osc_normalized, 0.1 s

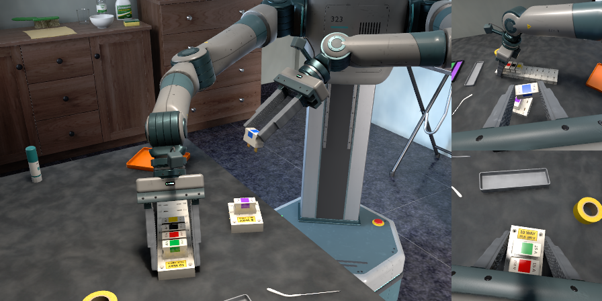R 908 -394 20, 47 13 -87, 27 -96 0, 70. L 652 -259 194, 49 -66 -57, -80 -60 0, 47. Camera 1624 -192 614, -89 -13 -44, -13 99 -1

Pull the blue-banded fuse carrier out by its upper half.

[0.000, 0.001, 0.000, 0.000, 0.000, 0.000, 0.06, 0.000, 0.000, 0.000, 0.000, 0.000, 0.000, 0.42]
